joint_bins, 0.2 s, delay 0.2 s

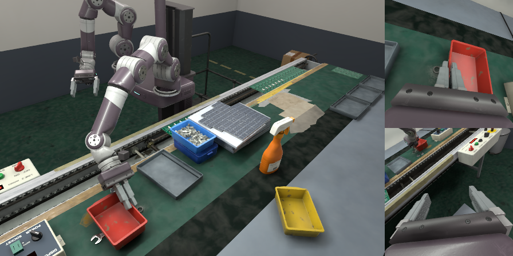R joints 12 -14 61 124 -70 -57 -166, 350 -71 883, 52 69 -50, 77 -64 -7, 94. L joints 24 42 45 46 102 -47 126, 519 571 819, 6 81 -58, 100 0 10, 9. Torso joints 596. Camera 759 1053 1474, -58 -57 -58, -72 69 4

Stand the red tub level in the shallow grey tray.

128 128 128 128 128 128 128 255 128 114 128 138 133 126 122 0 128
